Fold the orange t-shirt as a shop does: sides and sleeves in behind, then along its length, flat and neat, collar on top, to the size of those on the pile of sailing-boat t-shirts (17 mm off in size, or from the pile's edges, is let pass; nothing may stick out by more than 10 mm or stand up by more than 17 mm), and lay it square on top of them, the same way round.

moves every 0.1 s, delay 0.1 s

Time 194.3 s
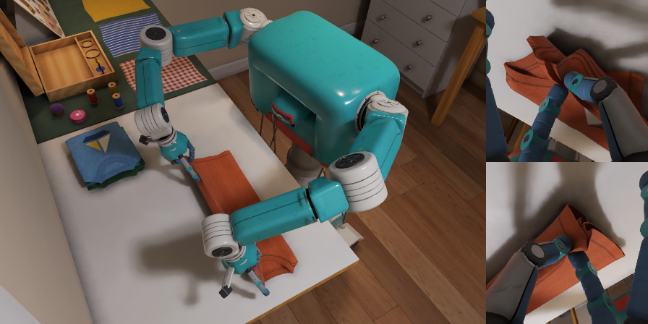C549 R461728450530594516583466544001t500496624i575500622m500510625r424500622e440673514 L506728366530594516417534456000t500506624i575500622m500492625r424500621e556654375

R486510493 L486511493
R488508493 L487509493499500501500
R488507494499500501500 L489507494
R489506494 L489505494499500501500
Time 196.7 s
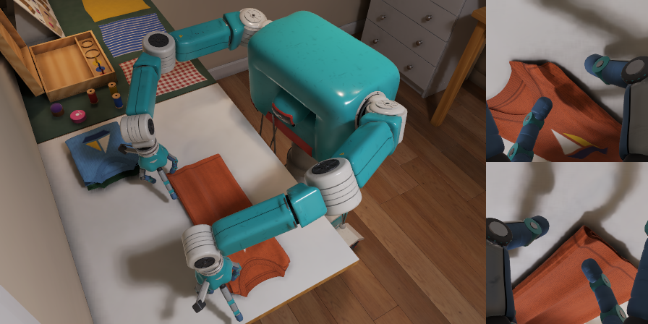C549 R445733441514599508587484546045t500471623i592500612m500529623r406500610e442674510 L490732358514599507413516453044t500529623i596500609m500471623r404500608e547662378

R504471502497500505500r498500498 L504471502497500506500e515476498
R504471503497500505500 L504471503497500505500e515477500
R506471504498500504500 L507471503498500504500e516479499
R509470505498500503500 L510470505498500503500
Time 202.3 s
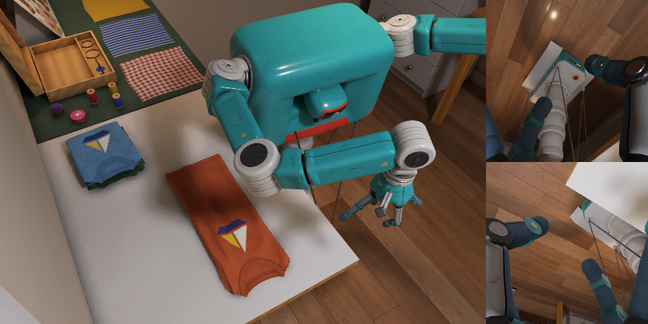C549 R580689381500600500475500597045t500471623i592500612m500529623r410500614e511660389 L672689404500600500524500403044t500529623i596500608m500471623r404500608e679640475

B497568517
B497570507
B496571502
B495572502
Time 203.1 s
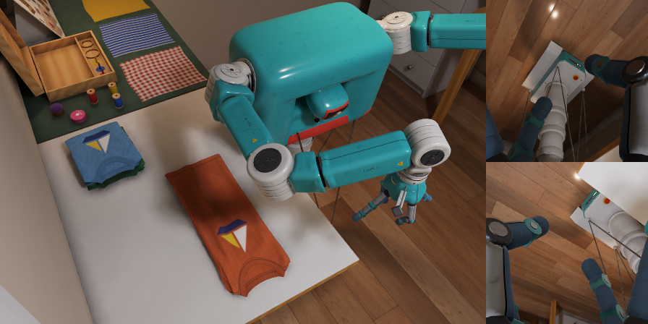C549 R586689383500600501470499596045t500471623i592500612m500529623r410500614e517660386 L676689411499600500529501404044t500529623i596500608m500471623r404500608e679640483

B453567524
B446566524
B445565524
B451564524
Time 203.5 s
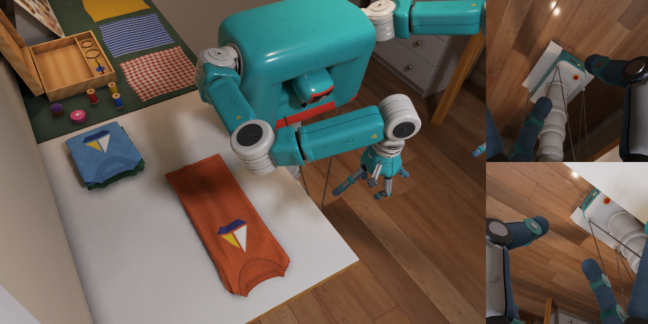C549 R576689402500600500470500596045t500471623i592500612m500529623r410500614e509660403 L667689430500600500529500404044t500529623i596500608m500471623r404500608e672640499

B462564524
B477563524
B490563521
B496563514
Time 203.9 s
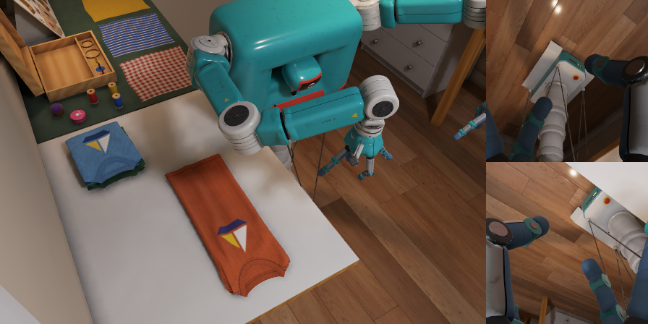C549 R571688413500600500470500595045t500471623i592500612m500529623r410500614e503660416 L661688441500600500529500404044t500529623i596500608m500471623r404500608e665640512

R500499501 B498564493
L499498501 B499566460
R494498498 L493498497 B497565448
B494561466
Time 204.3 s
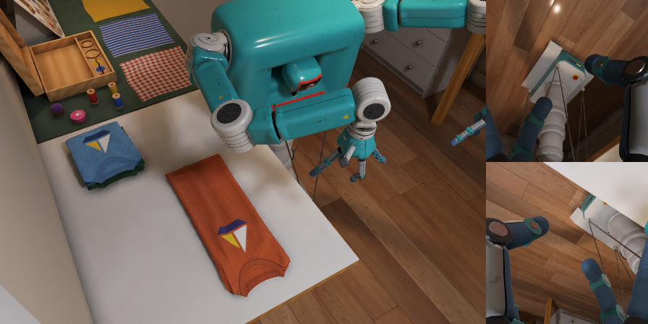C549 R562689411500600500478500598045t500471623i592500612m500529623r410500614e498660418 L654689432500600500522500402044t500529623i596500608m500471623r404500608e665640506

L504499503 B495558467
B496556459
R499500499500501500500 B496554440
R498499500 L497499499 B495553423
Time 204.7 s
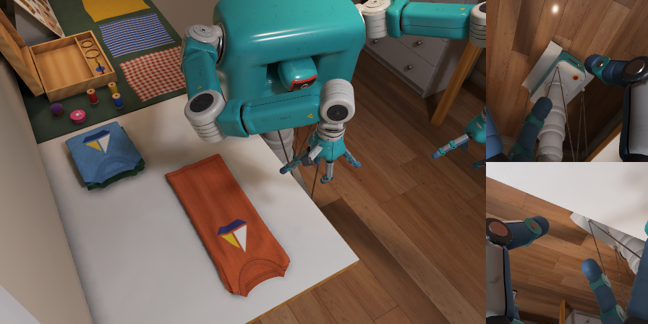C549 R550689411500600500488500599045t500471623i592500612m500529623r410500614e483660427 L644689421500600500511500401044t500529623i596500608m500471623r404500608e661640491

R497499500 B492548432
B492543444
B493539449
B494537446
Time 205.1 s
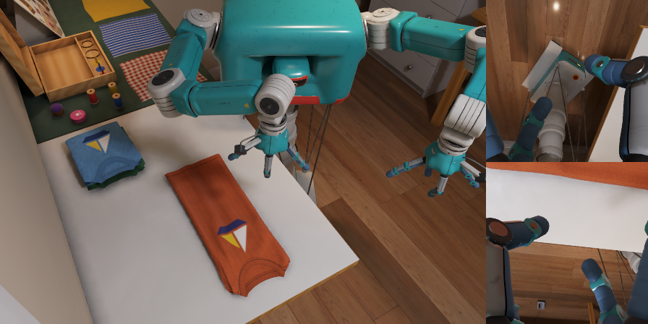C549 R517689416500600500518500598045t500471623i592500612m500529623r410500614e459660447 L610688399500600500483500402044t500529623i596500608m500471623r404500608e647640462

B495534444
B495531452
B496529455
B497526462
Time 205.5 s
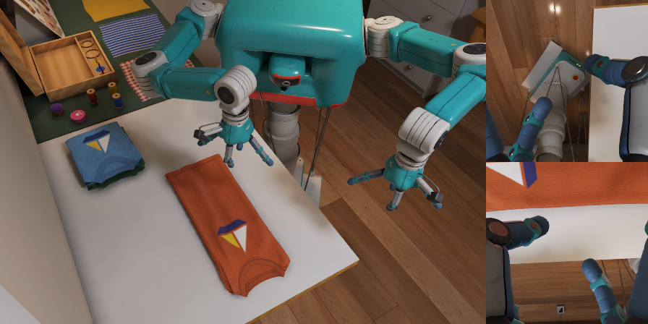C549 R499689422500600500534500594045t500471623i592500612m500529623r410500614e446660466 L588689390500600500466500406044t500529623i596500608m500471623r404500608e634640445

B498524468
B499523473
B499522481
L501498502
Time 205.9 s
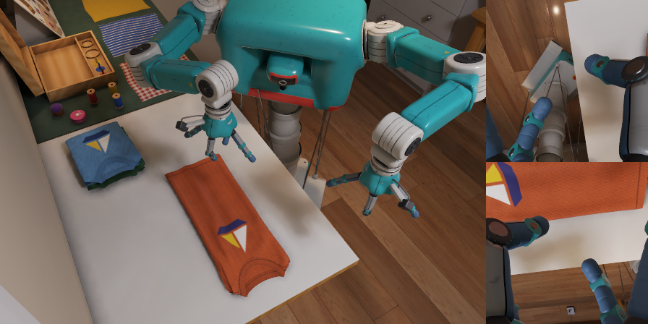C549 R488689428500600500544500590045t500471623i592500612m500529623r410500614e441660476 L574689386500600500457500410044t500529623i596500608m500471623r404500608e626640437

hold
hold
R501499500
hold
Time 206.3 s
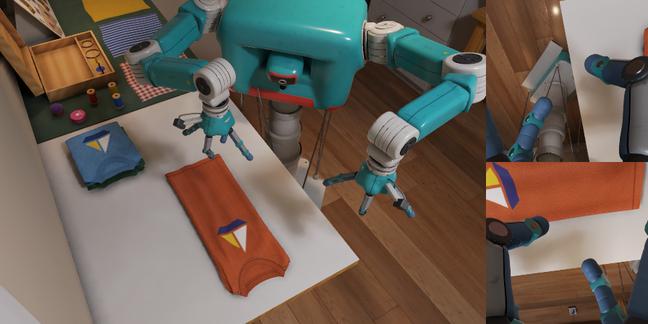C549 R487689429500600500545500589045t500471623i592500612m500529623r410500614e440660478 L572689387500600500456500410044t500529623i596500608m500471623r404500608e625640436

hold
R500499501500501500500 L500499502 B500500500
R499502498500507500500e500496500 L495502505500498500500
R498504496500514500500e499492501 L491504508500496500500
